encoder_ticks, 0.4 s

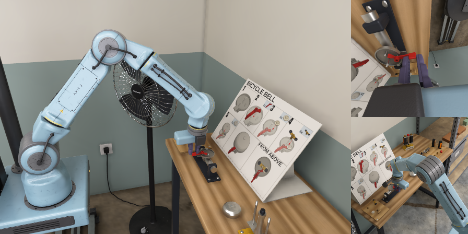R joints -7 34 -22 99 9 61 45, 577 -45 83, 2 14 -99, -100 -1 -2, 14. Torso joints 476. Camera 281 -826 642, 24 86 -45, 96 -27 1
1965,2437,1798,3173,2154,2747,2561,14,476

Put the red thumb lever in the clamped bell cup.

1966,2440,1799,3176,2158,2741,2560,9,476
